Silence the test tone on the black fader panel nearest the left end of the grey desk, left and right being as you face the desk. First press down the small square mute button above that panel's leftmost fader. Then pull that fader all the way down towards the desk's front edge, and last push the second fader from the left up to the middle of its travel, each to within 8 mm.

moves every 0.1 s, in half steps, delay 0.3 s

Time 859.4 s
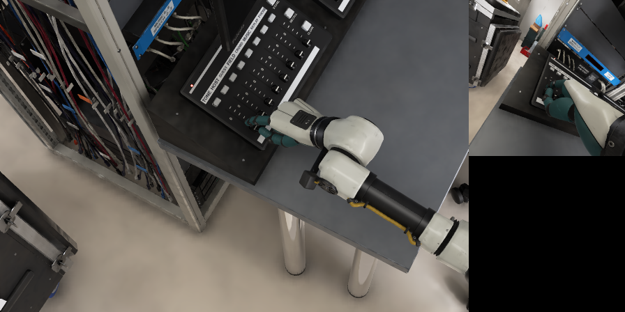C566 R490812397472595517427468561000t533578594i529610622m505541564r490538559l478537555e577775317

R530478500
R550498501
R561520504i500500501
R556528507500502500500
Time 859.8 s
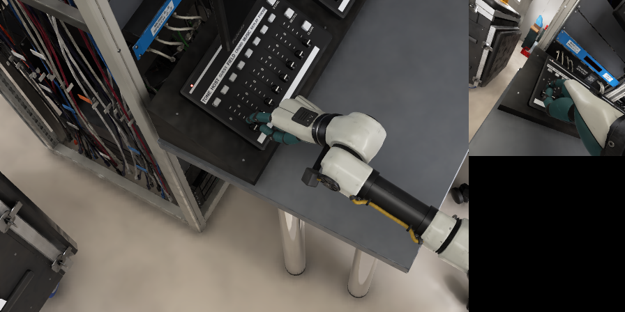C566 R492809397472595517427468560000t533578594i529610621m505541564r490538559l478537555e579776318

R533530505
R509524505
R488508508
R479494511
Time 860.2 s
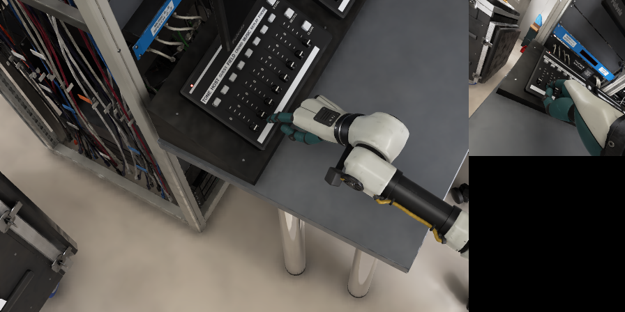C566 R502814398473595517427468561000t533578594i529610622m505541564r490538559l478537555e588779318

R472482513
R471480514i500501499
R474480511
R479482511i500501499
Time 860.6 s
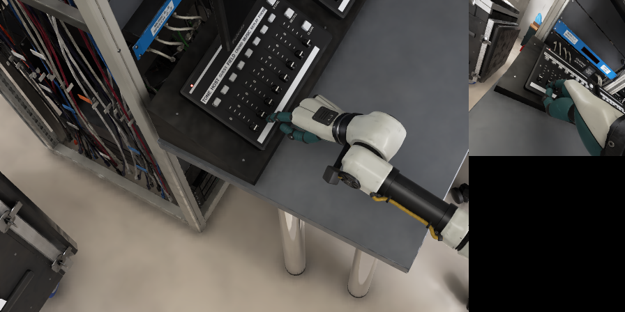C566 R499815401473595517427468561000t533578594i529610622m505541564r490538559l478537555e584777320

R486486506
R492490503
hold
hold
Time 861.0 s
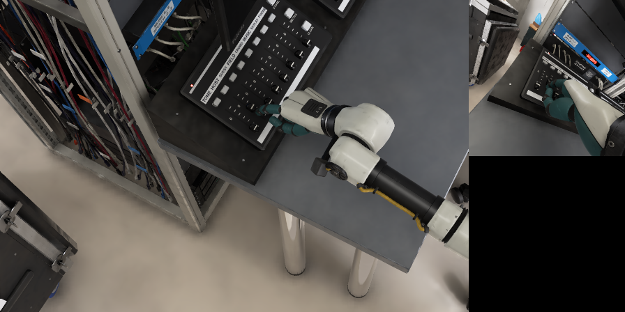C566 R494812403473595517427468561000t533578594i529610621m505541564r490538559l478537555e579773322

R501494499
R505488494
R514480491
R526466483
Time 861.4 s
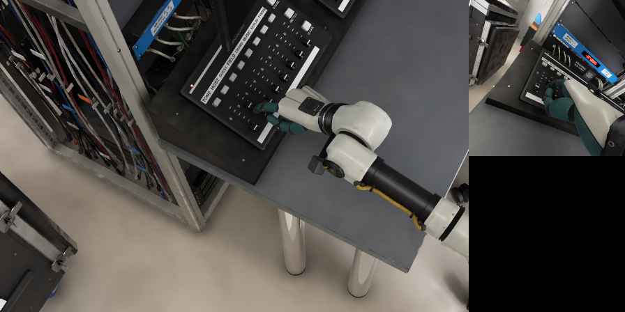C566 R494812403473595517427468561000t533578594i529610621m505541564r490538559l478537555e579773322

R538452475
R548434467
R555424466500500497500
R551422473
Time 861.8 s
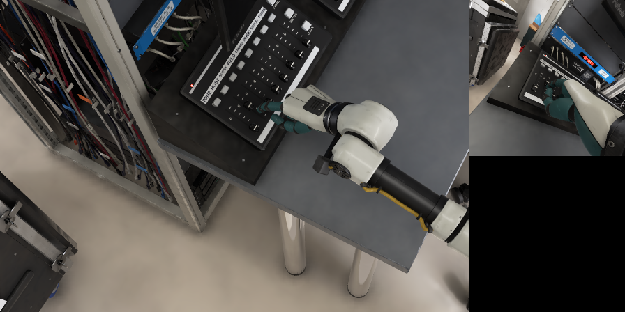C566 R498807401473595517427468561000t533578594i529610621m505541564r490538559l478537555e584776321

R540430482
R526448489
R518464492
hold
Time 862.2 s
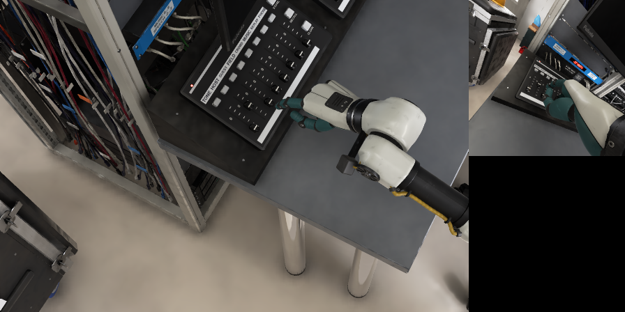C566 R507794396473595517427469561000t533578594i529610621m505541564r490538559l478537555e594779322

hold
R500496497
hold
hold
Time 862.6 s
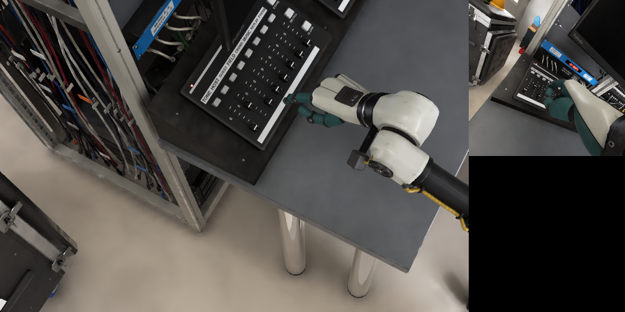C566 R509790395474595517427469561000t533578594i529610621m505541564r490538559l478537555e596779323

hold
hold
hold
hold
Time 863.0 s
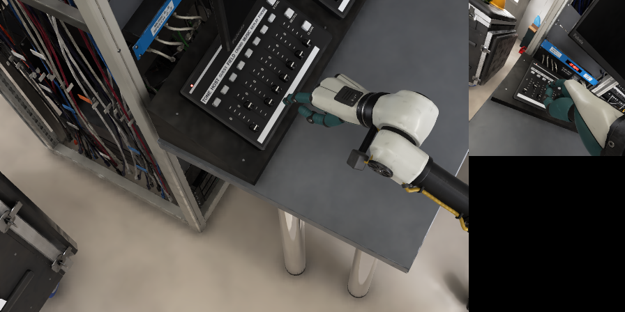C566 R509790395474595517427469561000t533578594i529610621m505541564r490538559l478537555e596779323

hold
hold
hold
hold
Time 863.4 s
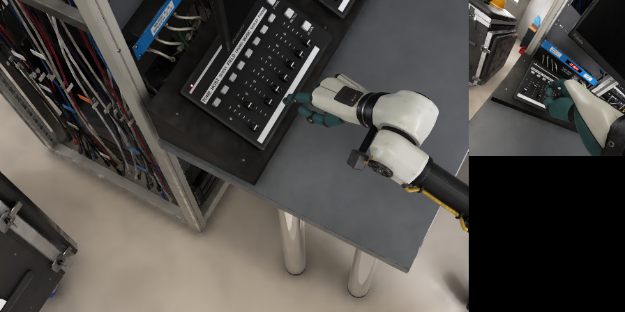C566 R509790395474595517427469561000t533578594i529610621m505541564r490538559l478537555e596779323

done
